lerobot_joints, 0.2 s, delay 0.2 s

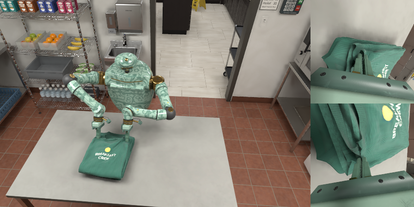R joints 136 24 -129 111 -117 63 -18, 568 -118 85, 47 1 -88, 88 0 47, 4. L joints 93 29 -78 112 94 -116 26, 559 92 82, 49 0 -87, 87 0 49, 5. Torso joints 225. Base. Camera 1504 451 1297, -74 -12 -66, -16 99 0
{"right_j1.pos": 136.3, "right_j2.pos": 24.1, "right_j3.pos": -129.1, "right_j4.pos": 111.2, "right_j5.pos": -117.3, "right_j6.pos": 62.7, "right_j7.pos": -17.8, "right_grip.pos": 3, "left_j1.pos": 92.8, "left_j2.pos": 28.9, "left_j3.pos": -77.7, "left_j4.pos": 111.7, "left_j5.pos": 94.1, "left_j6.pos": -116.4, "left_j7.pos": 26.1, "left_grip.pos": 4, "t1.pos": 224.6, "forward.pos": 0.0, "left.pos": 0.0, "turn_left.pos": 0.0}

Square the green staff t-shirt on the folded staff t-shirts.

{"right_j1.pos": 138.2, "right_j2.pos": 24.4, "right_j3.pos": -129.8, "right_j4.pos": 116.7, "right_j5.pos": -125.6, "right_j6.pos": 63.7, "right_j7.pos": -9.5, "right_grip.pos": 5, "left_j1.pos": 93.1, "left_j2.pos": 29.9, "left_j3.pos": -78.4, "left_j4.pos": 116.0, "left_j5.pos": 91.3, "left_j6.pos": -117.3, "left_j7.pos": 29.5, "left_grip.pos": 0, "t1.pos": 224.6, "forward.pos": 0.0, "left.pos": 0.0, "turn_left.pos": 0.0}
